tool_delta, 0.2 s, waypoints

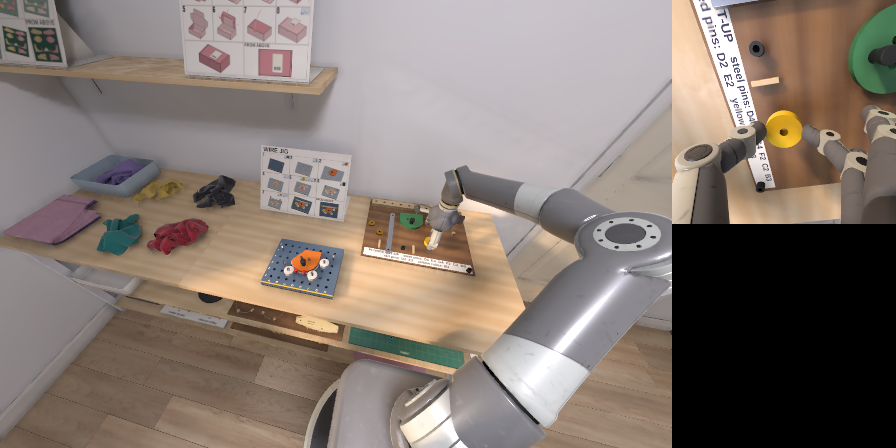R 380 686 566, 1 100 0, 42 0 91, 41, tips 0 -34 176, 30 99 175, 0 31 178, -30 98 175. Base. Camera 758, 0 72 69, 100 0 0

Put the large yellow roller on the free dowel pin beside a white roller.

R546471496501501500485t500510497i500500500m500485496r500500500
